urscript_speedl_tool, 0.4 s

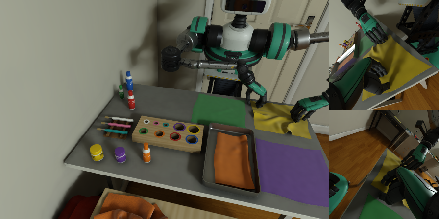R 461 614 851, 0 100 0, 98 0 -22, 26, tips 15 27 124, 21 68 126, 4 68 125, -13 67 122, -28 69 109. L 640 614 733, 1 100 -1, 97 -1 -23, 23, tips 15 -27 125, 20 -64 125, 4 -67 126, -12 -67 122, -28 -69 109. Base. Camera 630, 1 61 79, 100 -1 0

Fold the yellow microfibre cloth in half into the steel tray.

speedl(in_tool([0.001, 0.021, -0.050, 0.00, 0.00, 0.00]), a=5) # right
rq_move(155) # right
set_thumb([0.000, 0.000, 0.000]) # right
set_index([-0.003, -0.004, -0.001]) # right
set_middle([0.000, -0.005, 0.000]) # right
set_ring([0.000, 0.003, 0.000]) # right
set_little([0.000, 0.003, 0.000]) # right
speedl(in_tool([-0.014, -0.012, -0.053, 0.00, 0.00, 0.00]), a=5) # left
rq_move(160) # left
set_thumb([0.000, 0.000, 0.000]) # left
set_index([0.003, -0.007, 0.002]) # left
set_middle([0.000, 0.000, 0.000]) # left
set_ring([0.000, 0.000, 0.000]) # left
set_little([0.000, 0.000, 0.000]) # left
set_base([0.000, 0.000, 0.000])
